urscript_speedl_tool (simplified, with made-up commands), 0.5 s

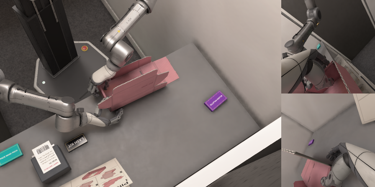R -59 1251 476, 53 22 82, 69 44 -57, 63, tips 12 12 134, 25 91 135, 6 91 135, -11 92 131. L -125 1267 559, 1 96 -27, 89 12 44, 32, tips 15 -27 134, 25 -74 136, 6 -75 135, -12 -75 131. Base. Camera 2170, 5 92 39, 100 -5 0

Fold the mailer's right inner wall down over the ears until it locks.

right: speedl(in_tool([0.000, 0.000, 0.000, 0.00, 0.00, 0.00]), a=5)
right: rq_move(136)
right: set_thumb([-0.001, -0.005, 0.000])
right: set_index([0.000, 0.000, 0.000])
right: set_middle([0.000, 0.000, 0.000])
right: set_ring([0.000, 0.000, 0.000])
left: speedl(in_tool([-0.034, 0.028, -0.088, -0.19, 0.35, -0.03]), a=5)
left: rq_move(178)
left: set_thumb([0.000, 0.000, 0.000])
left: set_index([0.000, 0.000, 0.000])
left: set_middle([0.000, 0.000, 0.000])
left: set_ring([0.000, 0.000, 0.000])
set_base([0.000, 0.000, 0.000])
